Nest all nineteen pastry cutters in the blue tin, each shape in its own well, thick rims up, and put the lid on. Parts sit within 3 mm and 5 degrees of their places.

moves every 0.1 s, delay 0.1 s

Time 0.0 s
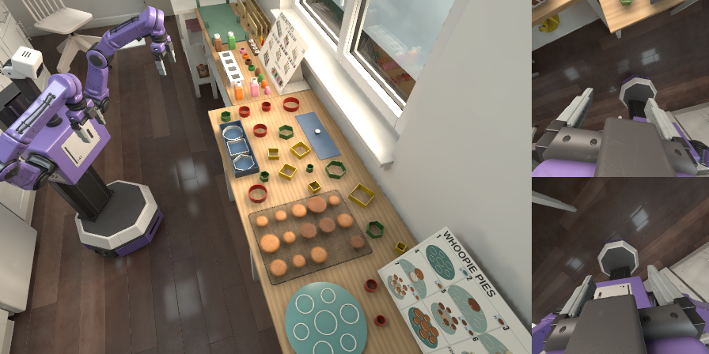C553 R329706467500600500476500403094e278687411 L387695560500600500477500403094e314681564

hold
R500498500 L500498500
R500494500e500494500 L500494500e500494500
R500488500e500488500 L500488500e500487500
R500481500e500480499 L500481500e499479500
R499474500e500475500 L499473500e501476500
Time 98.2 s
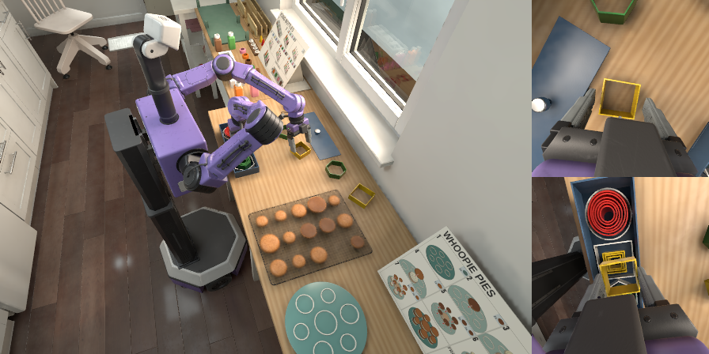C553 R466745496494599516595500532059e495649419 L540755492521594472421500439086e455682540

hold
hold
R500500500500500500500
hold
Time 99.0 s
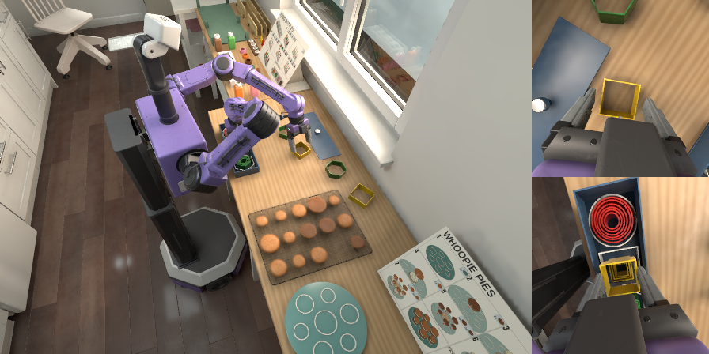C553 R465749497494598517595500531059e495650422 L540757491521594473421500439086e455683540

R500529500 L500508500500499499470e500507504
R499525500 Le500503503
R500519500
L500499500500500500500
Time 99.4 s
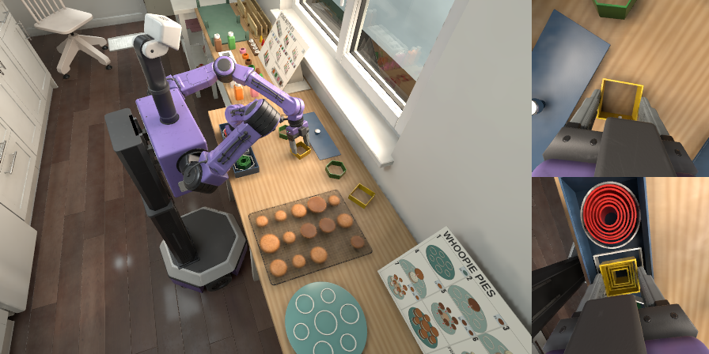C553 R465757498494598517595500531059e495652427 L540759492522594473422500438069e455684541

R500505499
hold
hold
hold
hold
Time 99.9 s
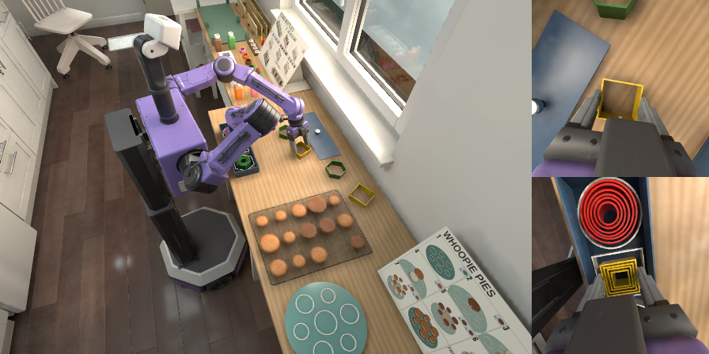C553 R465759497494598517595500531059e495652428 L540759492522594473422500438069e455684540

R500500500
hold
hold
R500500500500500500510
R500500500500501500508
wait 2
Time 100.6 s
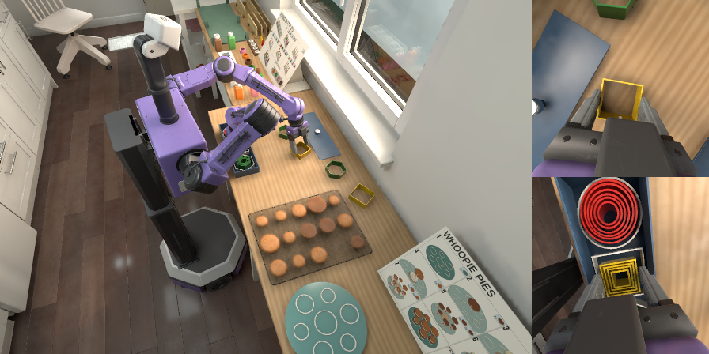C553 R465759497494598517595500530067e495652428 L540759492522594473422500438069e455684540

hold
hold
R500493500
R500481500
R508469496500501500500e503493475
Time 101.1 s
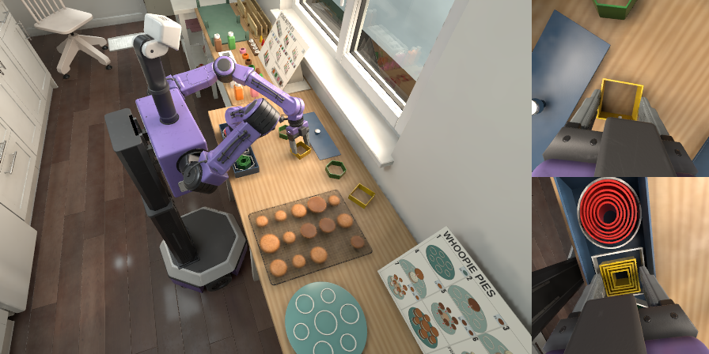C553 R465757497494598517595500530067e494651427 L540759492522594473422500438069e455684540

R522463489500504500500e506493461
R539468480500508500500e510496451
R553480472500512500500e511500448
R561492468500514500527e512505449
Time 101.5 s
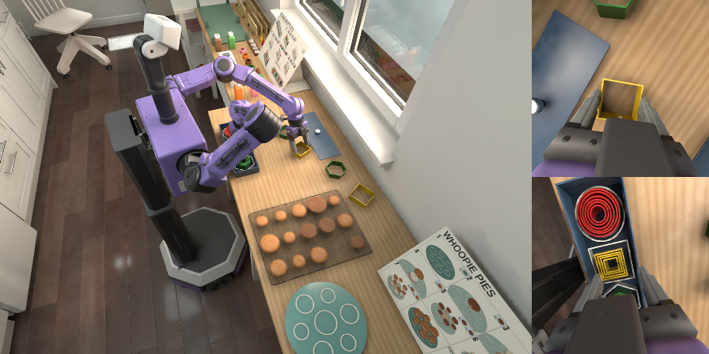C553 R475746492496598518597500523067e497649413 L540759492522594473422500438069e455684541

R565498467499515500500e510509451
R566500466499515500500e508511454
R566500466499515500500e506512456
R567501466499515499500e505513459 L499494500
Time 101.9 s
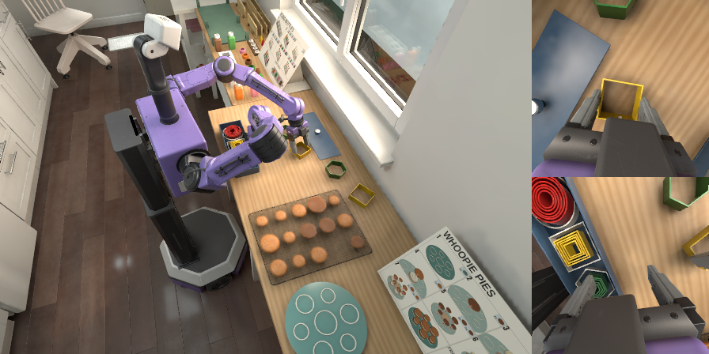C553 R496745481498598518600501507094e500653397 L540759492522594473422500438069e455684541

R567501466499515499500 L499483500
R567501465499515499500 L494469500500501500500
R566501465499515500500 L485457501500502500500
R566501465500515499500 L469458501500505500500
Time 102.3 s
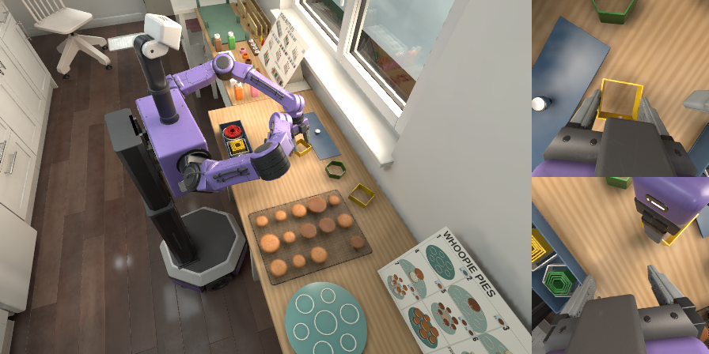C553 R518746470501598518600501490094e501657385 L539751492522594472421500439069e453679542

R566501465500515499500e502515479 L452469503500507500500
R567500466500516499500e503515483 L439484503500509501500
R567500466499516500500e504515488 L433494504500509501500
R567501466499516500500e505513494 L430499504500510501500
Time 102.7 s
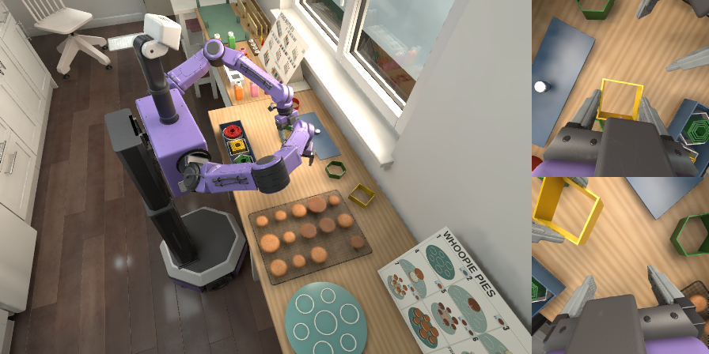C553 R539745459504598518596501473094e501662379 L522743493520594471416501445069e443669553

R567501465499515499500e506512498 L430500504500510501500
R567501465499515499500e508513501 L429500504500510501500
R567500465499515499500 L429500504500510502500
R567501465499515499500 L430501504500510502500e460494528
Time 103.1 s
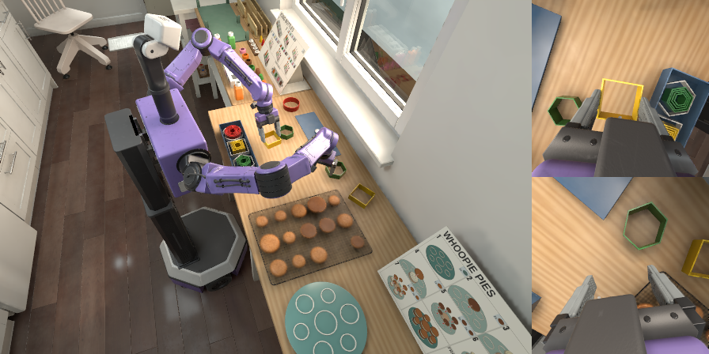C553 R561746448507598516590501457094e504667379 L499743494517593469411501454069e430663563

R567500465500515499500 L430501504500510501500e458498527
R567501465500515499500 L431501504500510501500
R567500465500515499500 L433502504500509501500
R564505466499515499500 L442504503500508501500
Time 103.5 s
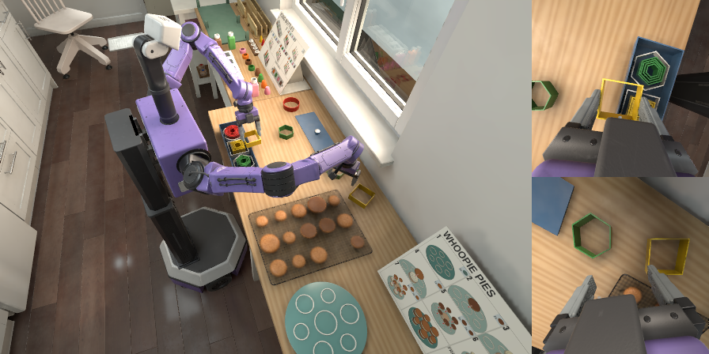C553 R582746436509598515582501443094e508672384 L477743496514594467407501464069e416662572

R560514469499514499500 L458509502500506501500
R547523476499511499500 L475511501
R530528486 L489509501500502501500
R515525493 L496504500
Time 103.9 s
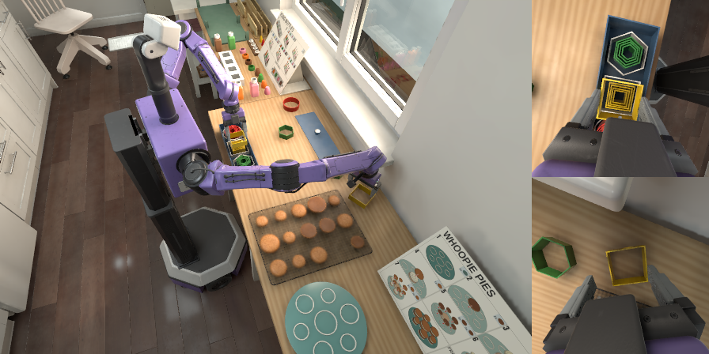C553 R599751428511599513574501433094e514683395 L466746496511594467405500469069e409663575

R505516498
hold
hold
hold
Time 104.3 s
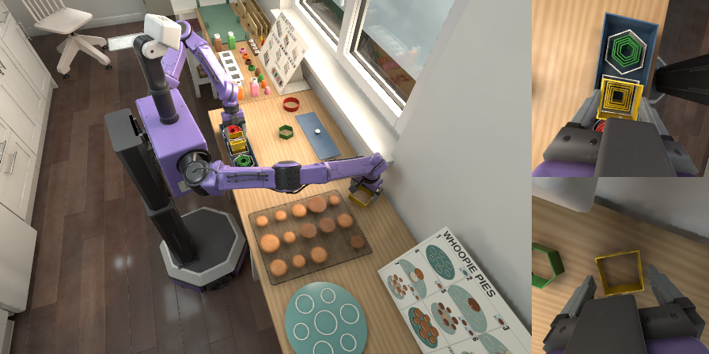C553 R600755427512598513573500432094e515685396 L465746496511594467405500470069e409663575

hold
R500509500 L500510501
R499517500 L500519501
L500528501e513512502
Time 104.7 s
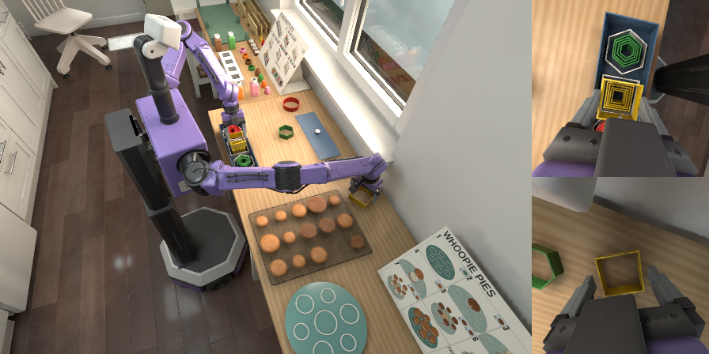C553 R600757427512598513573500432094e515686396 L465748497511594467405500470069e410664575

R500509501500500500472 L501529501e514512502
L500525500
L499519500
R500499500
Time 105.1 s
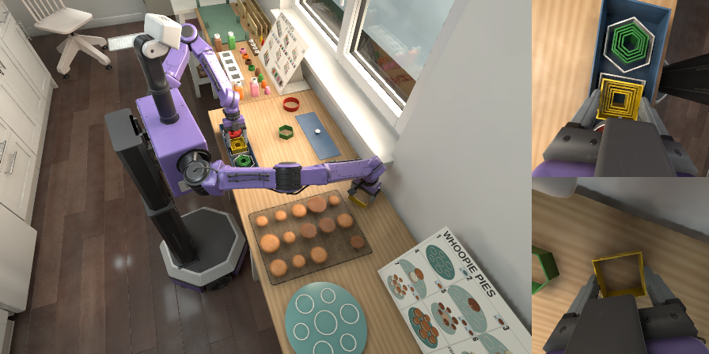C553 R600760427512598513573500432079e515687396 L465757497511594467405500470069e415667575

hold
L500501500
hold
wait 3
R500487500 L500501500500501500510
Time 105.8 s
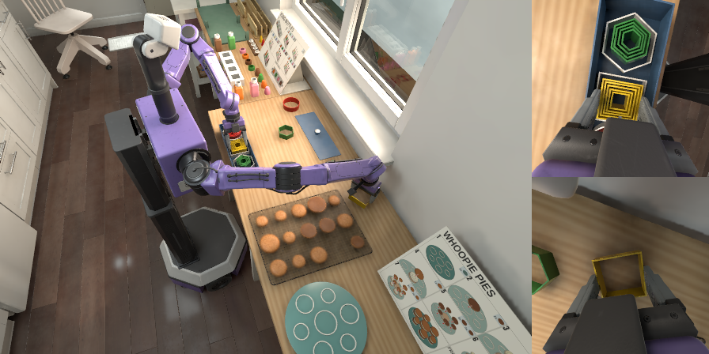C553 R600760427512598513573500432079e515687396 L465758497511594467405500470069e415668575

R498474501 L500501500500501500506
R489459506500501500500e491474485 L500500500
R476455512500503500500 L499497500
R459463520500504500500 L499487500
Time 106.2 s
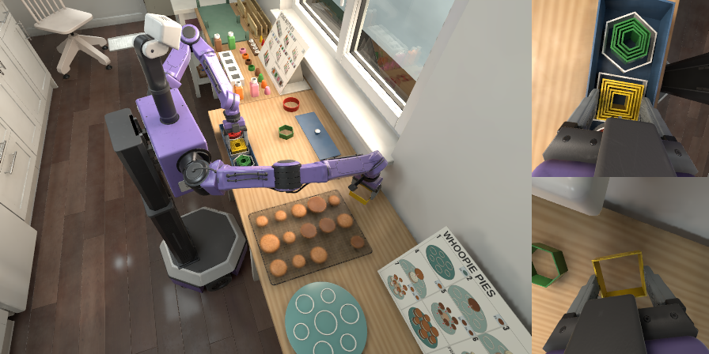C553 R598749429512598513573500431079e513680393 L465758497510594467404500471075e415668575

R446477527500506500500 L502475501
R438491532500506501500 L514466507502501500500
R435497533500507501500 L529464513505503501500
R435500533500507501500e481472488 L545474520508505502500e518493489
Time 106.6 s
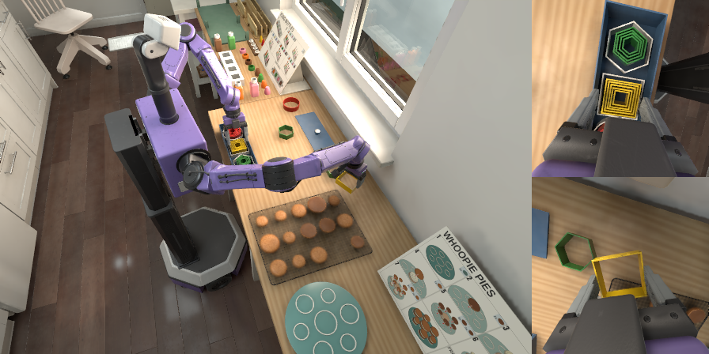C553 R579743438514598512568499426079e506667385 L469749498510594468404500471075e413665574

R435501533500507501500e482474493 L557487525510507503511
R435501533500507501500e484475498 L562497528510508503500
R434501534500507501500 L565501530511508503500
R434500534500507501500 L565501530511508502500
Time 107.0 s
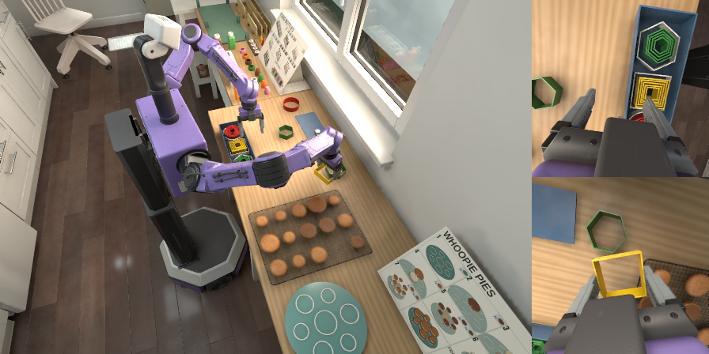C553 R559743449515598510561499421079e500658383 L488746507504598478402500480086e424665569

R433500534501507501500 L565502530512507501500
R434500533501507501500e483474520 L565502530512507501500e541513470
R434501533500507501500e483475524 L565504530512507501500e541518469
R435501533500507501500 L561512528511507500500e540524469
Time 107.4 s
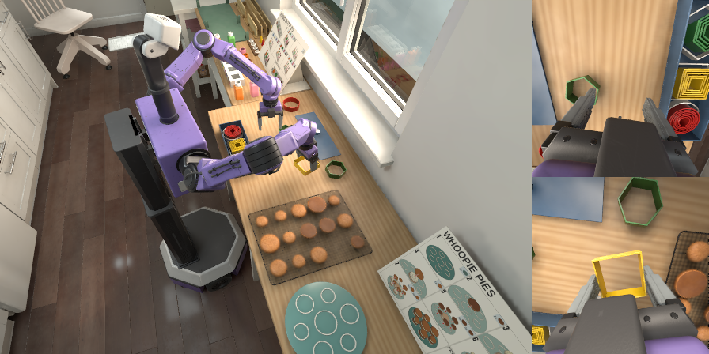C553 R537743460516598510555500416079e494648390 L509746516500600491401499488086e438669559

R435501534500507501500 L554520525510506500500e536527470
R435500534500507501500 L536527517507504499500
R434500534500507501500 L519527510
R434500533500507501500 L506520504
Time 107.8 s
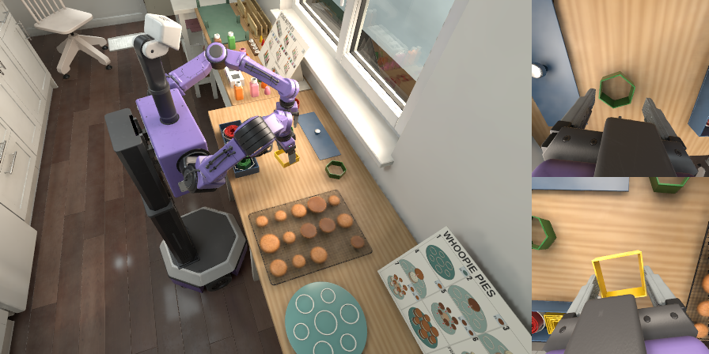C553 R516743471516598508548499412079e488640401 L524753522499600499400499494086e448677551

R433500533500507500500e471483541
R433500534501507500500
R434500534501507501500
R435501534501507501500
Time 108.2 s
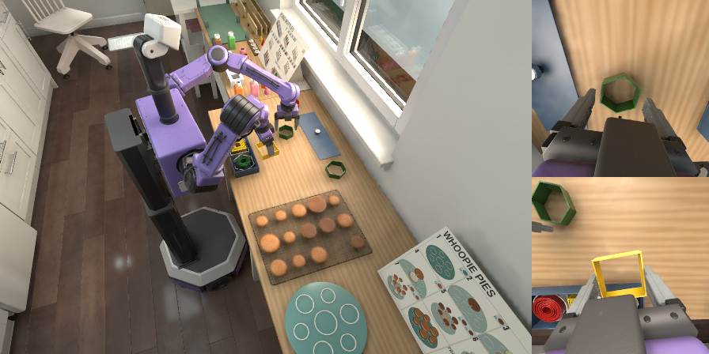C553 R495743482517598507540499409079e477635415 L524756523500600500400500494086e448678551

R435501533500507501500
R436501533500507501500e469498537 L500500500
R438502531500506501500e480503533
R451506525501505501500e490506527
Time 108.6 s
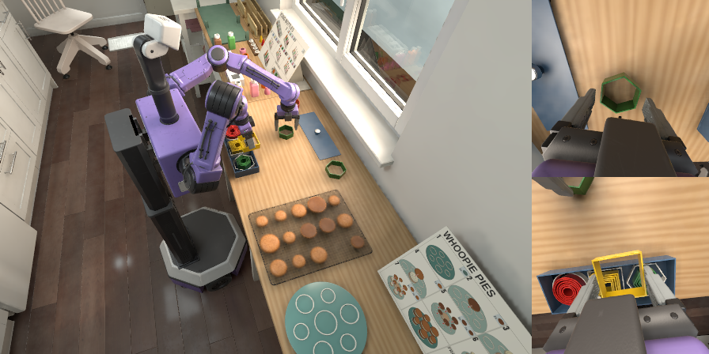C553 R474744493518598505533499406079e466633428 L524756523500600500400500494086e448678551

R466510517e498508522
R482510509501502501500e501506514
R492506504
hold
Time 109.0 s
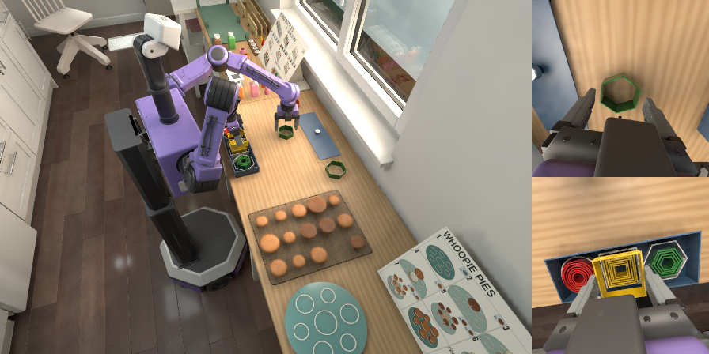C553 R466747497517598505530500405079e466635433 L524756523500600500400500494086e448678551

hold
hold
R499509500e504505506 L500509500500501500500
R498519499e508509511 L500517499
R498528499e508512517
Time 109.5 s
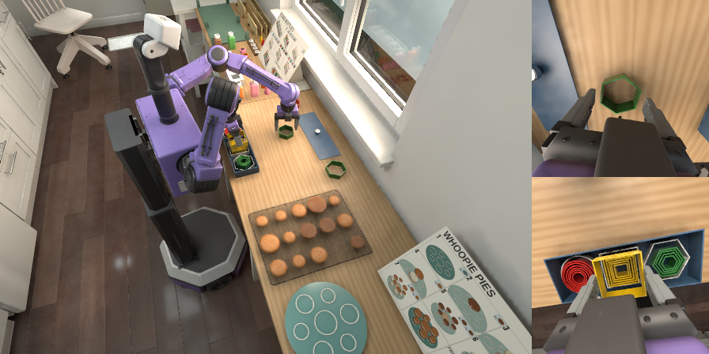C553 R465749497517598505530500405079e467637435 L524758523500600500400500494086e448679551

R499529500500499500500e508513518 L501509500500500500470
R500525500e504511517
R499519500e502508513
hold
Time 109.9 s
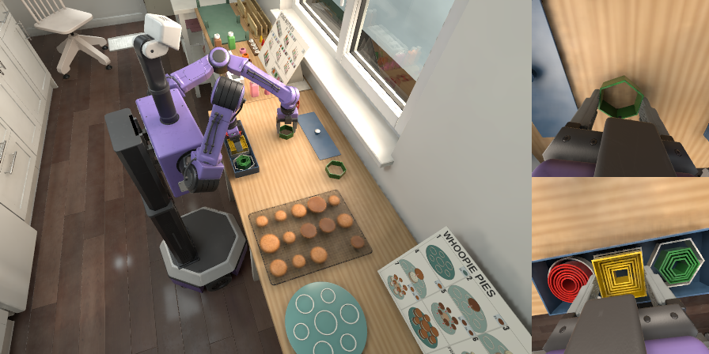C553 R465758497517598505531500405079e469640441 L524760523500600500400500494069e449680551

hold
R500501499
hold
hold
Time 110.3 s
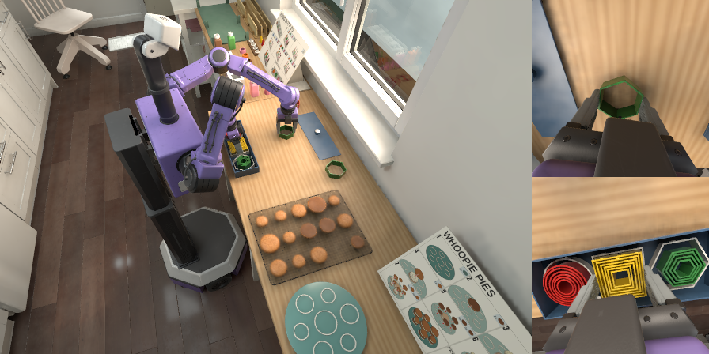C553 R465759497517598505531500405079e469641441 L524760523500600500400500494069e449680551

R500500500
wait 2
R500500500500500500510
R500500500500500500506
hold
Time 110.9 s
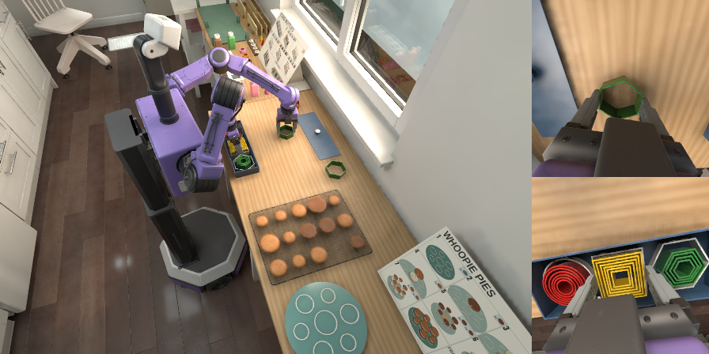C553 R465759497517598505531500405087e469641441 L524760523500600500400500494069e449680551

hold
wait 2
R500493500
R500480500
R509468497
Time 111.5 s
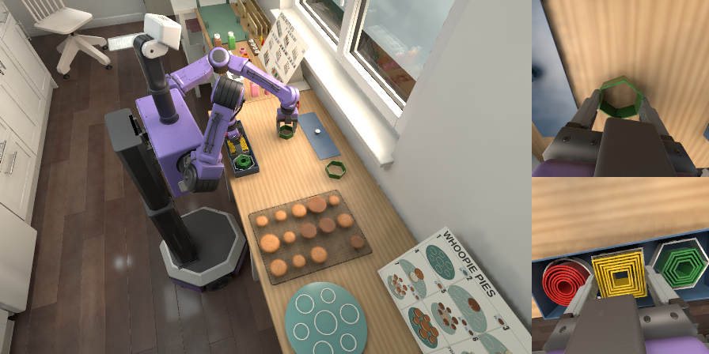C553 R465758497517598505531500405085e469640440 L524760523500600500400500494069e449680551

R525462492500497501500
R544469487499495502500e535498457
R559481482499493503500e544507457
R567493480498492503509e546514459
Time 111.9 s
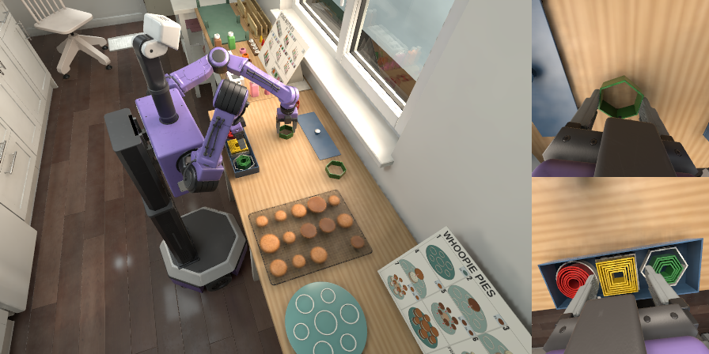C553 R473747495515599506534500406085e478638427 L524760523500600500400500494069e449680551

R571499479498492503500e544518461
R571501478498492502500e540521463
R571501478498492502500e536523464
R571501478498492502500e532524466 L499492499
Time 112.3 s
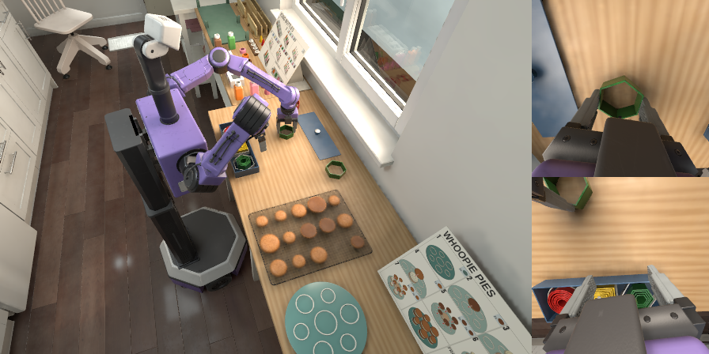C553 R496746488511599506543500410094e492645414 L524760523500600500400500494069e449680551

R572501478498491502500 L500480499
R572501478498491502500 L495465495
R572500478498491502500 L485456485500498500500
R571500478498492502500e520528482 L471459472500496500500e483466503
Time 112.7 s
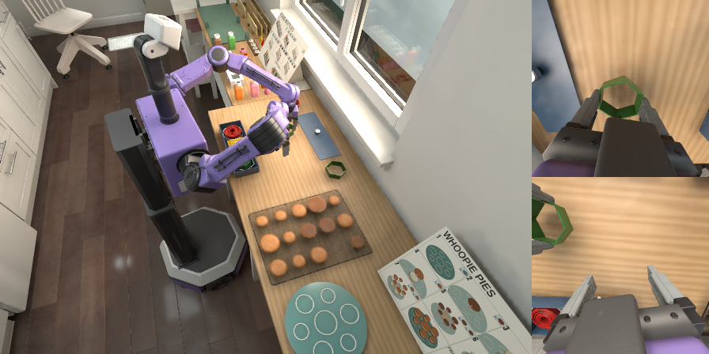C553 R520746481507600505552500414094e501653404 L524753522501600500400501494069e447675551

R571500478498492502500 L459472460500494501500e482467502
R571501478498492502500 L450486453500493501500e483470500
R572500478498492502500 L447495449500493501500e486472495
R572500478498492502500 L446499448500493501500e488473491
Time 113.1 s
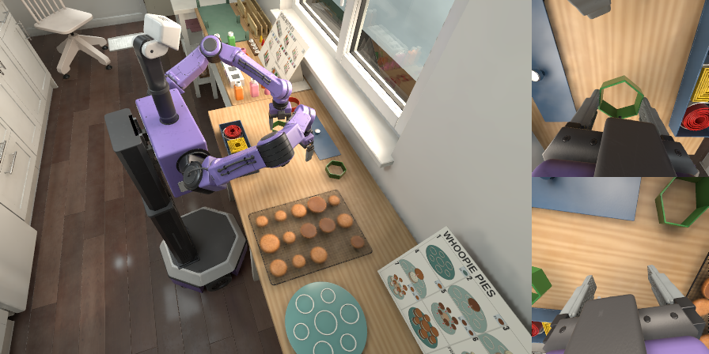C553 R543746473504600503560500420094e507663401 L511744510501600500401501488069e441664551

R572500479498491501500 L445500447500493501500e490475487
R569505480498491501500 L445500447499492501500e492476483
R565513481498492501500 L445501447499492501500e493476480
R551521485499494501500 L446501447499492501500e495477476
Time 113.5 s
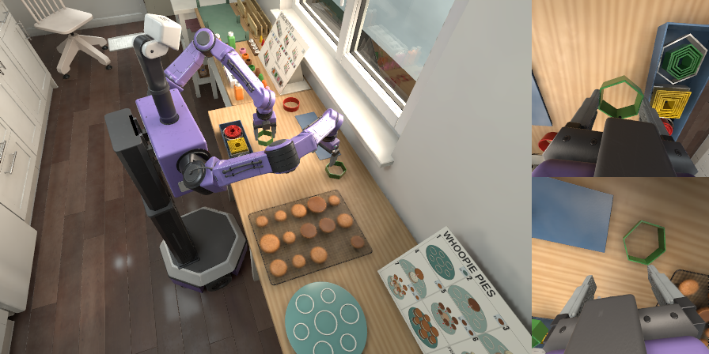C553 R566747466500600501568501426094e512674406 L493744493501600500402501479069e438655546

R532527492 L447501448500493501500e496478472
R515524498 L453504455500494501500
R504515501 L464509467500495501500
L477511480
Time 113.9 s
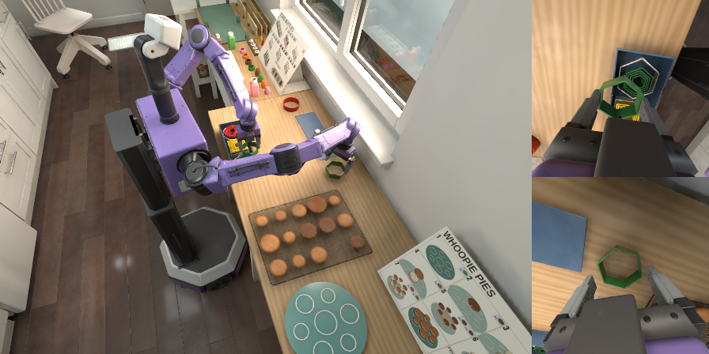C553 R577755462499600500571501429094e514682411 L477745476501600501404501472069e436649537

L489509491
hold
hold
hold
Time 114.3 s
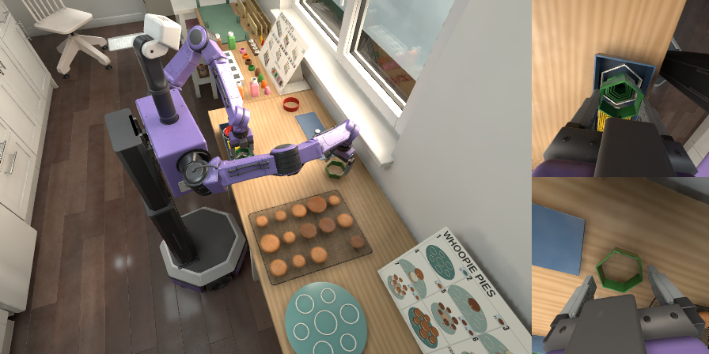C553 R577756462500600500570500429094e514682410 L473747473500600500405500470069e437649535

hold
hold
R500509501 L501509500
R499517501 L501519500
